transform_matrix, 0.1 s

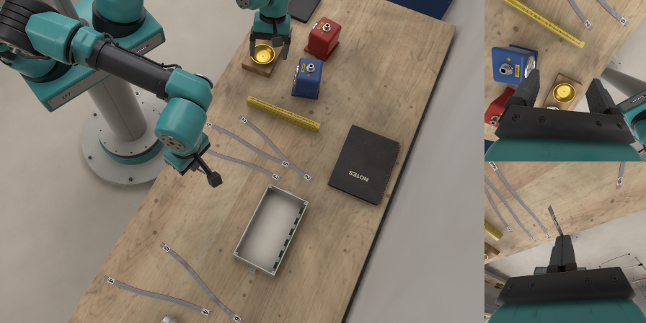R 731 -30 222, -1 0 -100, 20 -98 0, 0. L 575 348 172, 22 -23 -95, -71 -70 1, 80. Camera 1109 -176 1144, -30 24 -92, 63 78 0
right matrix: 0.979 0.201 -0.010 0.731 0.201 -0.980 0.000 -0.030 -0.010 -0.002 -1.000 0.222; gripper: 0.000
left matrix: 0.667 -0.713 0.216 0.575 -0.676 -0.701 -0.229 0.348 0.315 0.007 -0.949 0.172; gripper: 0.080

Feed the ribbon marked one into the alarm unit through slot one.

right matrix: 0.939 0.344 -0.010 0.760 0.344 -0.939 -0.001 -0.006 -0.010 -0.002 -1.000 0.178
